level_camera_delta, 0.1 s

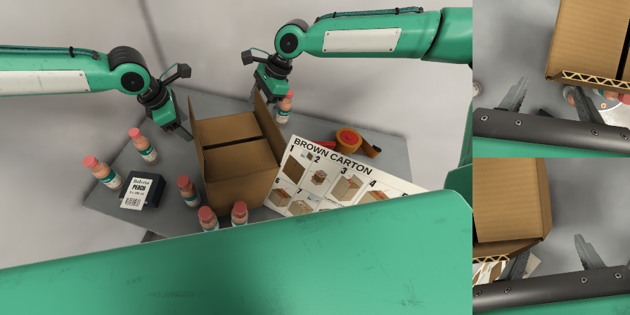R 64 448 453, -32 94 -11, -33 0 94, 70. L -144 445 376, 32 94 11, 30 0 -95, 69. Base. Head -10 58. Camera 748, 0 85 52, 100 0 0

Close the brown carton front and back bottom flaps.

R497505500500501501499 L503506502501499499500 B500500500
